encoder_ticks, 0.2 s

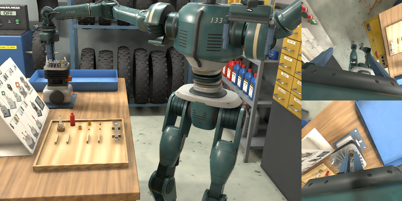R joints 64 107 -76 59 -78 85 -156, 175 -765 235, 0 0 -100, -95 -31 0, 12. L joints -16 135 42 114 -44 87 -134, 345 233 440, 0 0 -100, 0 -100 0, 110. Torso joints 458. Base. Camera 1278 451 617, -81 -46 -36, -51 86 3
2781,3261,1181,2715,1158,3013,276,12,1868,3583,2522,3347,1550,3039,523,110,458,0,0,2048

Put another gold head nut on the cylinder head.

2757,3261,1194,2717,1170,3007,545,0,1868,3582,2522,3347,1550,3039,523,110,458,0,0,2048
